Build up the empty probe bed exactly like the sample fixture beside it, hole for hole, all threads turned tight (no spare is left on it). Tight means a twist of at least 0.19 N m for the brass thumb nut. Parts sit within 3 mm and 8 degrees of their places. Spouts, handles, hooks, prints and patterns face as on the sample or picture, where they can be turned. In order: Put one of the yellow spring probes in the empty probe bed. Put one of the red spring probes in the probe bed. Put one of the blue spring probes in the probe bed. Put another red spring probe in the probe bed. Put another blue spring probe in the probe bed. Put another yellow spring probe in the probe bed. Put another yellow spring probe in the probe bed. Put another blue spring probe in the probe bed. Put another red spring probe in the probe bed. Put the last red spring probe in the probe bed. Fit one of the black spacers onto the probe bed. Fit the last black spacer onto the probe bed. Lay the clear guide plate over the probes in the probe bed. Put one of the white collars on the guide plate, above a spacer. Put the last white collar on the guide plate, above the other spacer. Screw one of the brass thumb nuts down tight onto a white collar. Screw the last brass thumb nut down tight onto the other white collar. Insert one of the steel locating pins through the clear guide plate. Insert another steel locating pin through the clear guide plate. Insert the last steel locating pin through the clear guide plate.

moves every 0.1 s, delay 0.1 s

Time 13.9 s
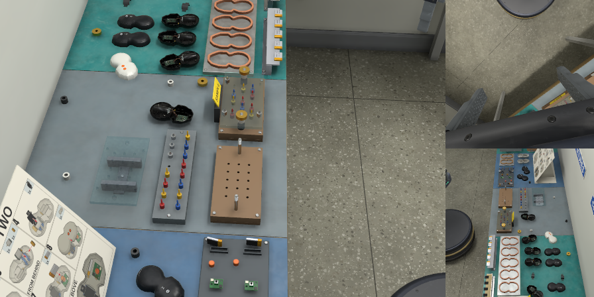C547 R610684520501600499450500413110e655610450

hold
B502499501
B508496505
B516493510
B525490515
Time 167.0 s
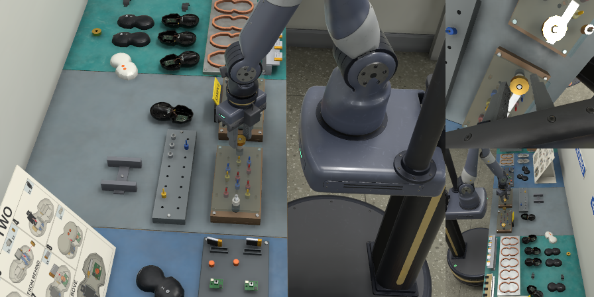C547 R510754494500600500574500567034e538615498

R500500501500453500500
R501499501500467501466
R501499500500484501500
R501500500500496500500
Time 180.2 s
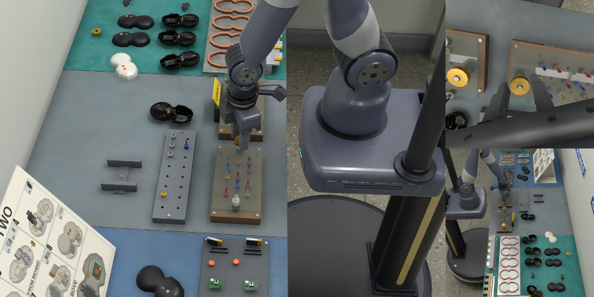C547 R509755494500600500539500408034e537616498

R500499501
hold
R500499501500503500500
R500500501500516500500
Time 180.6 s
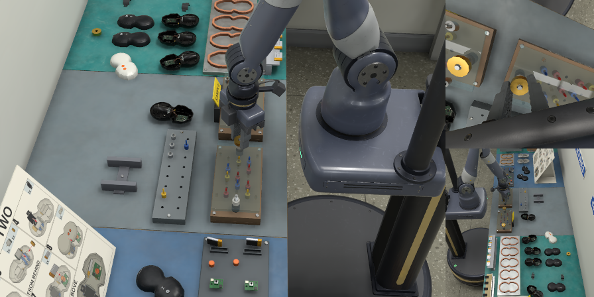C547 R510755494500600500555500417025e538616498

R500500501500532500500
R500500501500546500500
R500500501500555500500
R500500501499559500500
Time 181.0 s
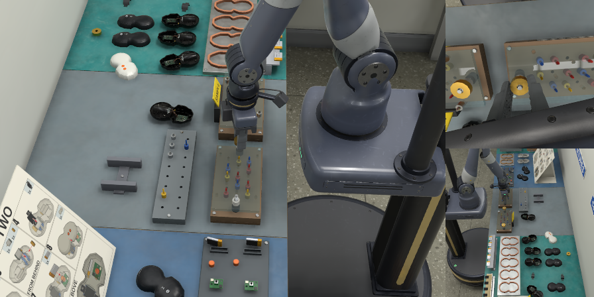C547 R510755494500600500516500401025e537616498

R500500501499559500500
R500500501499560500500
R500500501499559500500
R500500501500560500500
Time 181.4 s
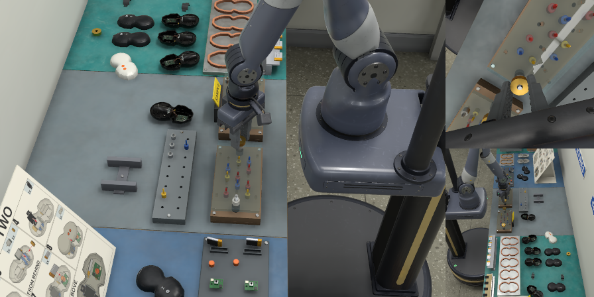C547 R510755494500600500435500424025e537616498

R500500501500558500500
R500500501500550500500
R500500501500540500500
R500500501500529501500
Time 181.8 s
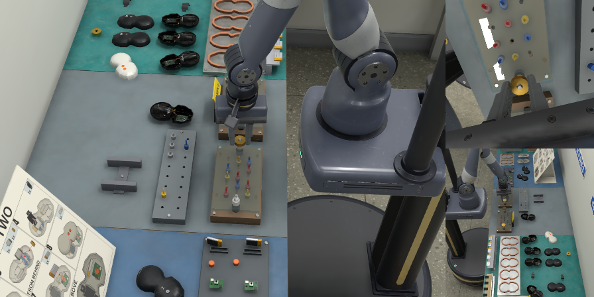C547 R510755494501600501400501503025e537616498

R500500501499521501500
R500500500499515500500
R500500500500510500500
hold
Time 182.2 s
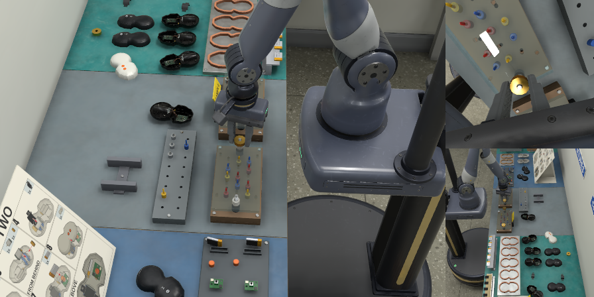C547 R510755494500600500404500529027e537616498

R500500501500502500500
hold
hold
R500500501500510500500
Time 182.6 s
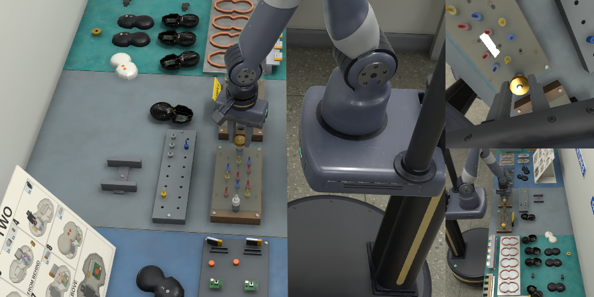C547 R510755494500600500406500533027e537616498

R500500501500520500500
R500499500500521500500
R500499500500517501500
R500499501500513501500
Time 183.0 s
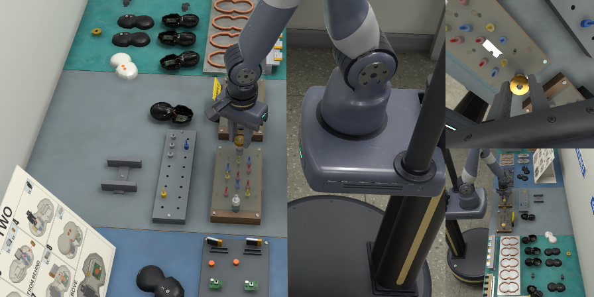C547 R510755494501600500415501552027e537616498

R500500501500508500500
R500500500500504500500
hold
hold
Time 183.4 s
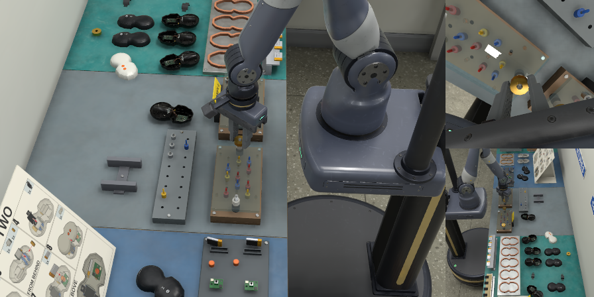C547 R510755494500600501423500564026e537616498

R500500500500509500500
R500500501500518500500
R500500501500516500500
R500499501500511500500
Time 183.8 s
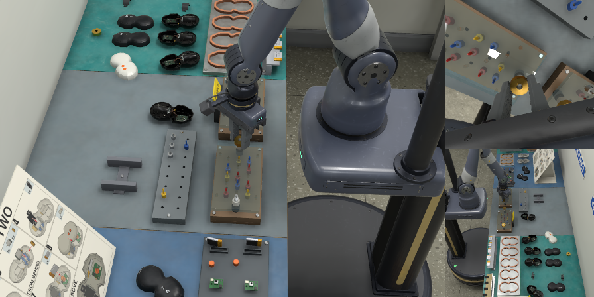C547 R510755494501600501431500573025e537616498

hold
hold
R500500501500502501510
R500500501500502501508
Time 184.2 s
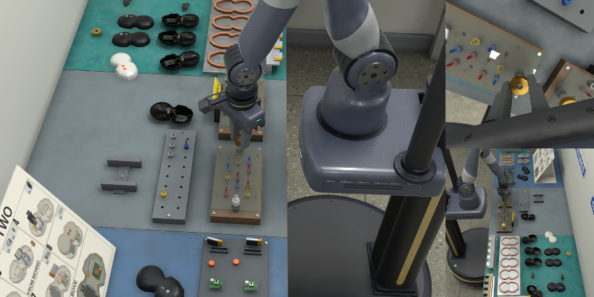C547 R510755494501600501438500578026e537616498

hold
R501499500
R501498500
R501491501
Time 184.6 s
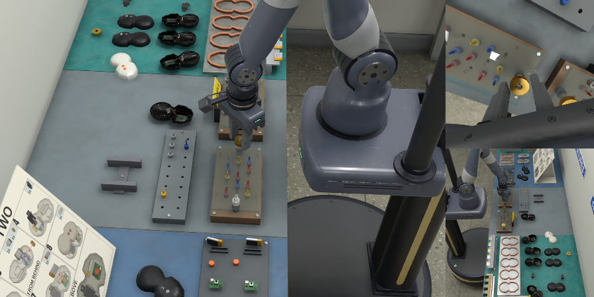C547 R509755494500600501439500579034e537616498

R500483501500499500500
R500476501500492500500
R499474501500483500500
R497483503500470500500
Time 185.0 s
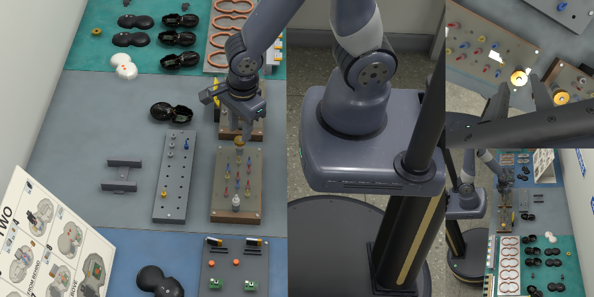C547 R509747494500600501433499574034e545613499

R495494504500459500500
R495500503500455499500
R495500503500454499500
R495500504500454500500
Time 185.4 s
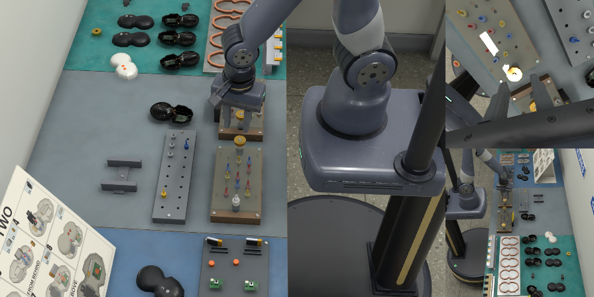C547 R507744495500600500402500522034e549611500

R495500504500454501500
R495500503500454501500
R495499503501453500500
R495499503501454500500
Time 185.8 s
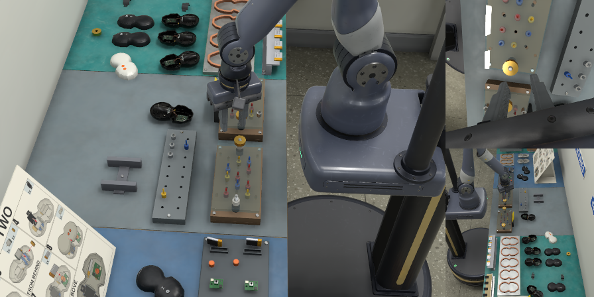C547 R505744497500600500411500455034e548612501

R496500503500455500500
R496500504500459500500
R496500503500463500500
R497500503500469500500
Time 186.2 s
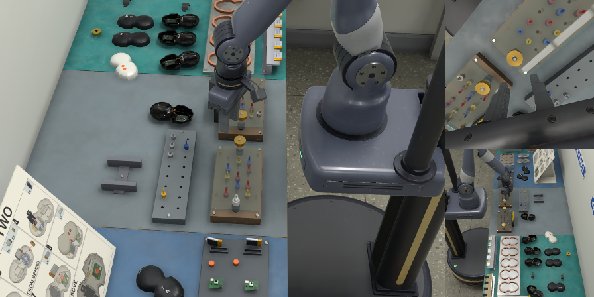C547 R503744498500600500456500410034e547612501

R498501502500473500500
R499504502501480500500
R499507501501487500500
R499507501500493500500
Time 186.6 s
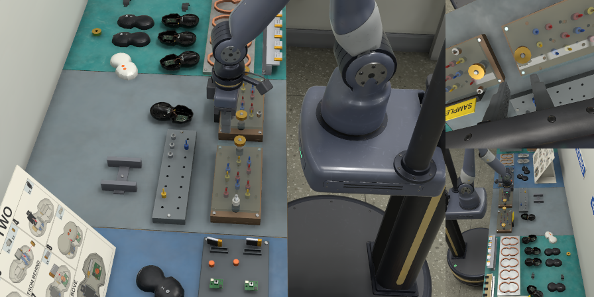C547 R502745499500600500490500400034e545613501

R500506501
hold
hold
R500500500
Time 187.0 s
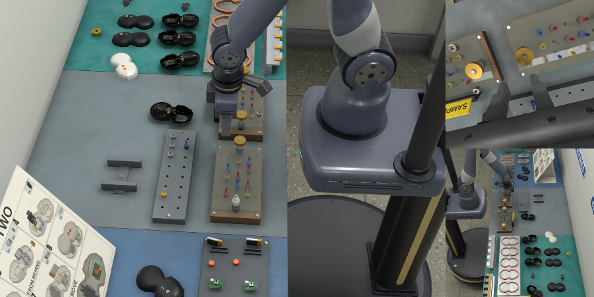C547 R502747499500600500494500400034e542614501

hold
hold
B500494500
B499484500
B498472500
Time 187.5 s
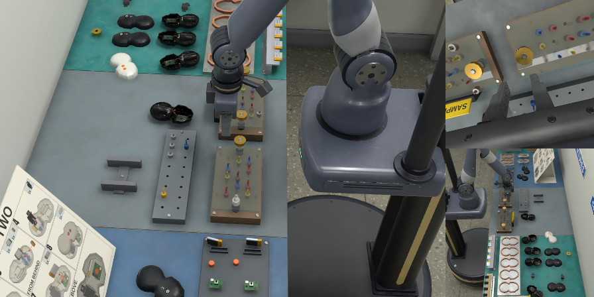C547 R502747499500600500494500400034e542614502

B498461499
B498453499
B497446499
B496439499
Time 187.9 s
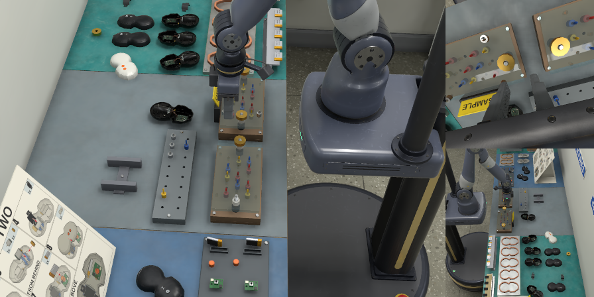C547 R503747515500600500494500400034e544614518

B496436499
B497434499
B497434499
B497438498
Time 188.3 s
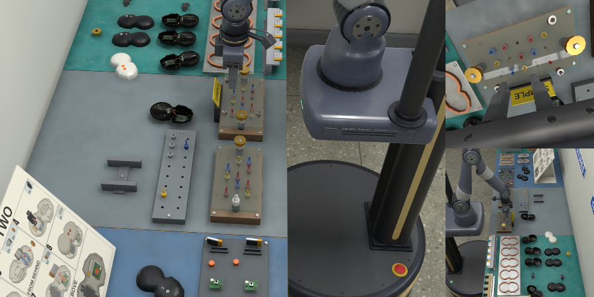C547 R506747543500600500494500400034e547614545

B497442499
B497447499
B498457499
B498466499
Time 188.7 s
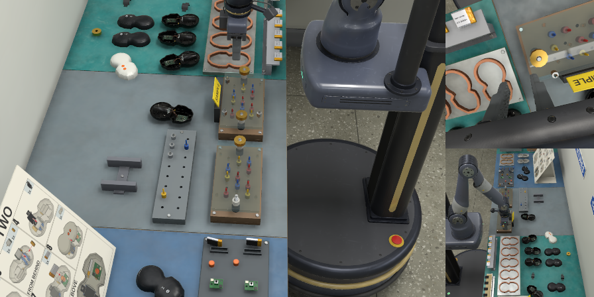C547 R509747569500600500493500400034e549614571

B499477500
B499488500
hold
hold
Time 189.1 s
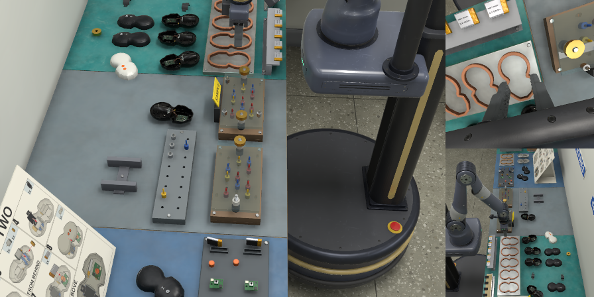C547 R510747580500600500493500400034e551614582

hold
hold
R500500501500499500500
R495500503500496500500
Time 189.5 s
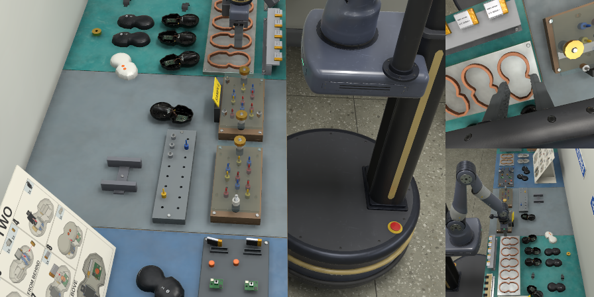C547 R510747579500600500493500400034e551614581

R488500505500491499500
R477500509500484498500
R468500512500478497500
R463500514501474497500
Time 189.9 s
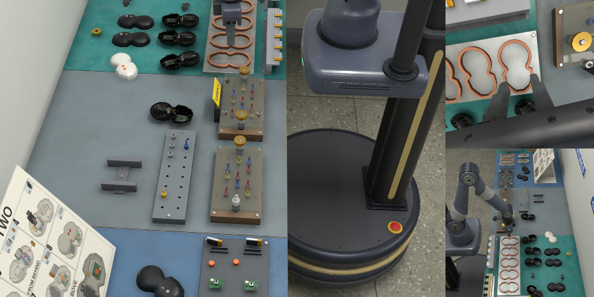C547 R503747582502600500511500401034e547615582

R462500514502472497500
R463500514502473497500
R461500515502472497500
R461500515502472498500
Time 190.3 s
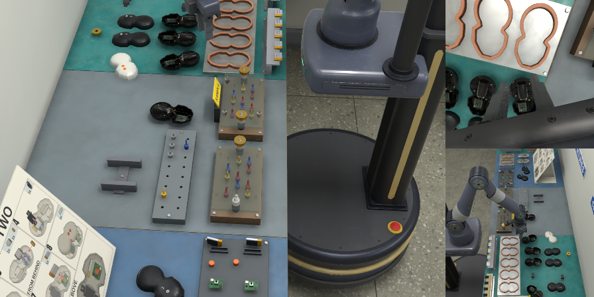C547 R486748588507600504550500414034e536621584

R461500515502473498500
R462499515503473498500
R462499515503473499500
R461500515503472499500
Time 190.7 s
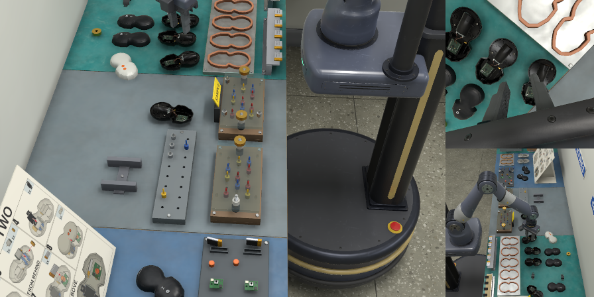C547 R471748594508599509578500437034e526628586

R461500515503472499500
R461500515503473500500
R460499515504472500500
R461499515504473500500
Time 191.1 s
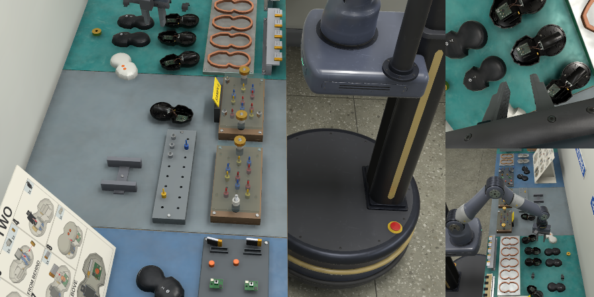C547 R454748601504599516597500474034e517636587

R460499515503473501500
R460499515503472501500
R460499514504472501500
R460500514504472502500
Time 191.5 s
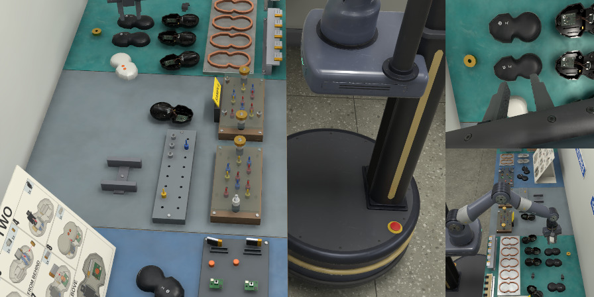C547 R436748607497598521599500516034e510645589

R460499514503472502500
R460499514503473502500
R462501513503475503500
R467507511502478503500
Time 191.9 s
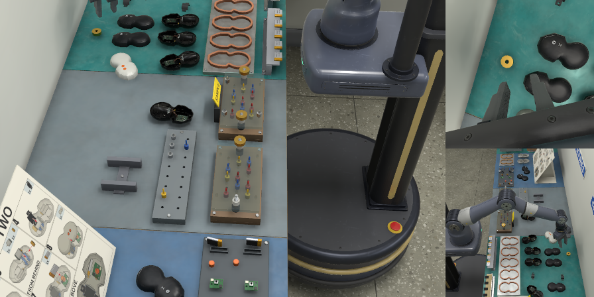C547 R416748614485597522582500558034e503656591

R475514508502482502500
R485522505501489501500
R493525502500495501500
R499521501
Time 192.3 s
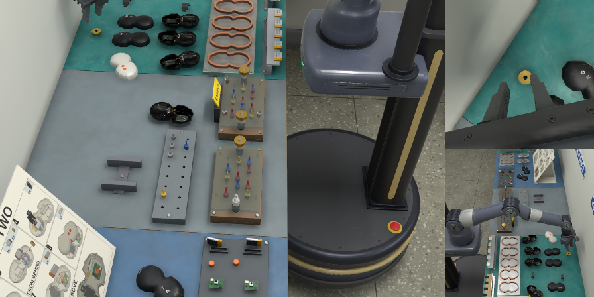C547 R407756617479596519567500575034e498667594

R501517500
R501512500
R501507500
hold
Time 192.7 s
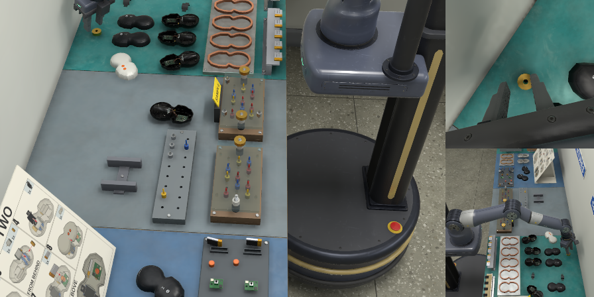C547 R407762617478596519566500575034e496672595

hold
R501499500
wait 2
R503501502500498500500
R504504505500497500500
R504508505
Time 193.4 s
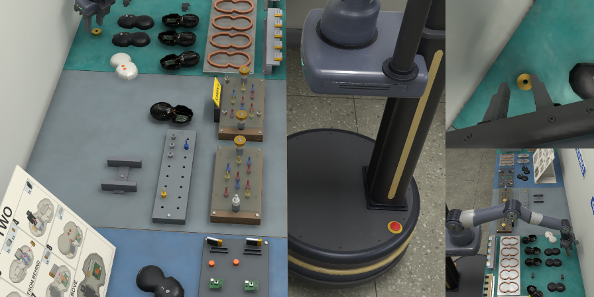C547 R407763617478596519565500576034e496672595

R503511503500499500500
R502510501500499500500
R501508501
hold
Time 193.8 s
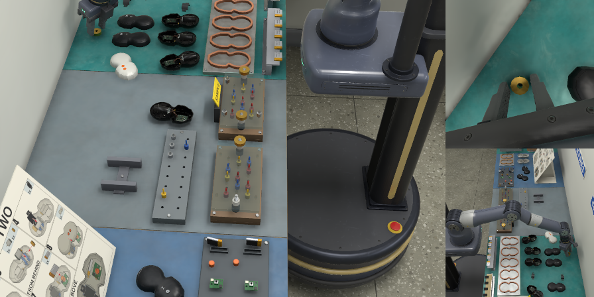C547 R408768619478596518564500577034e496674596

hold
R501499500500500500466
hold
hold
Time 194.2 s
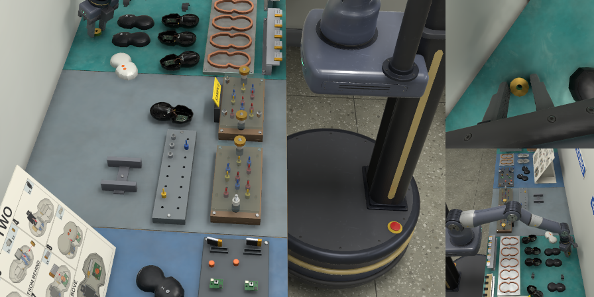C547 R408769619478596518563500577030e496674596

hold
R501498500
R501493500
R500486500
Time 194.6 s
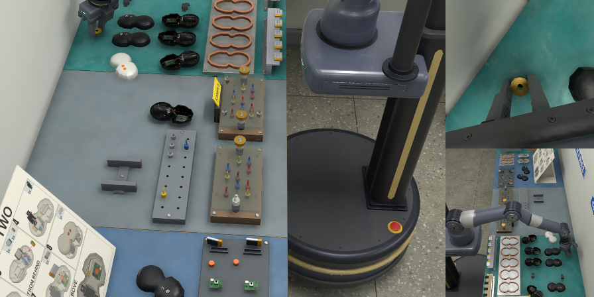C547 R408769619478596518563500577027e496674596

R500476500
R501467500
R503456498
R505453494500499500500
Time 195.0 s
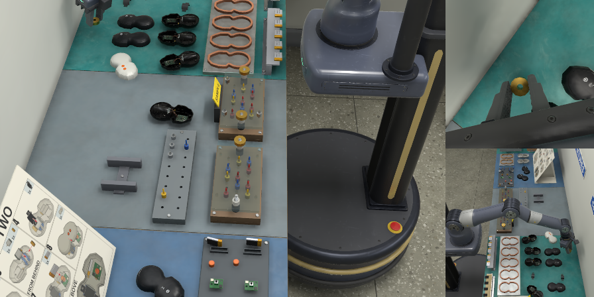C547 R408757619478596518563500577027e498669596

R513465479500495500500
R523484463500492500500
R528495455500491500500
R529498454500491500500
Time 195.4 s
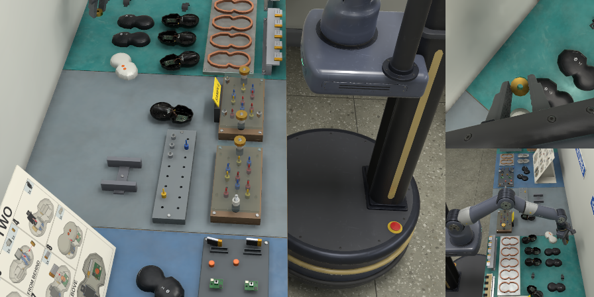C547 R414745607476596516557500582027e504654591

R529500454500491500500
R528499454500491500500
R528499454500491500500
R528499455499491500500
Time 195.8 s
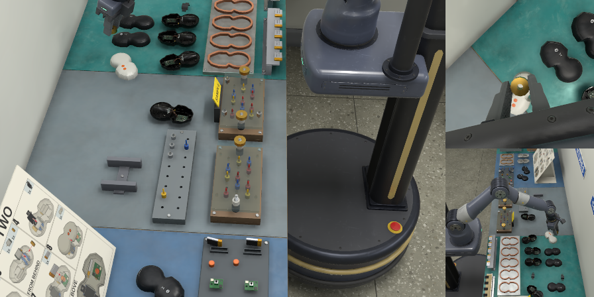C547 R425745590474595514547500588027e511643582

R528499455499491500500
R528499455500491500500
R528499455500491499500
R529499454500490499500
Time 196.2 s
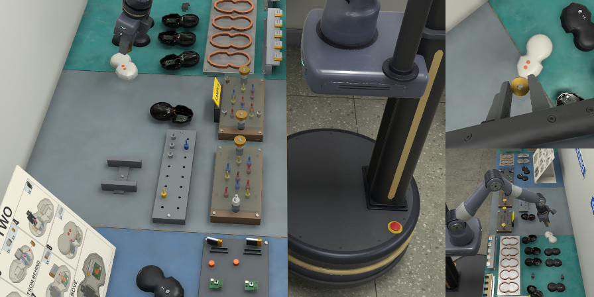C547 R438745567472595510533500595027e518636573

R528499454499490500500
R528499456499491500500
R529499455500491500500
R528499455500491500500
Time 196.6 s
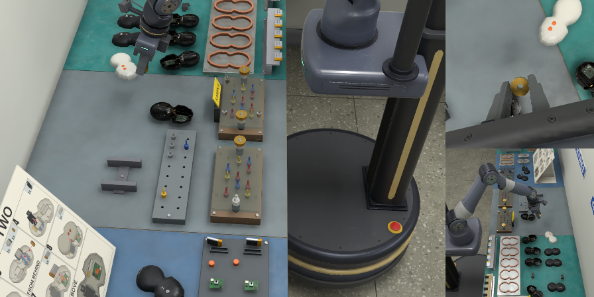C547 R448745549471596506520500598027e525631564

R528499455499491500500
R529500455499490500500
R528499455500490500500
R529499454500491499500
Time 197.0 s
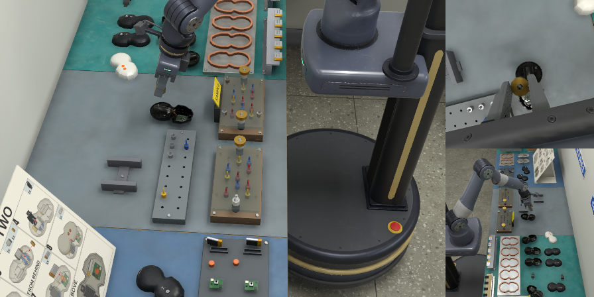C547 R462745527470595501504500600027e531629556

R528499455499491499500
R528499455499491500500
R528499456500491500500
R529499455500490500500
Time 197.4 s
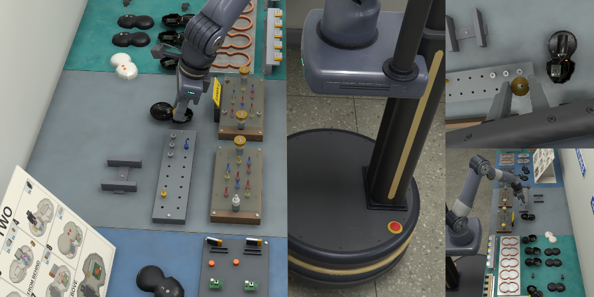C547 R474745506471596497491500600027e537629547

R528499456499491500500
R529499454499491500500
R529499454500491500500
R528499455500491500500
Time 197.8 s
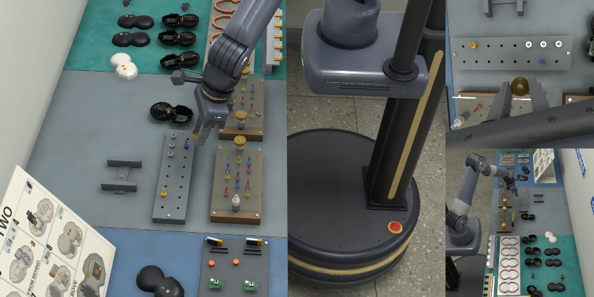C547 R486745486471596493477500597027e543631538

R527499456499491499500
R526500458499491499500
R524499463500492500500
R523499466500492500500
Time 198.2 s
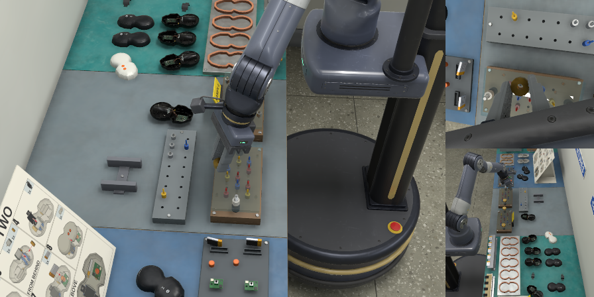C547 R496745469473596490466500594027e548635529

R518499472499494500500
R515500475499495500500
R511504482500496500500
R508507489500497500500
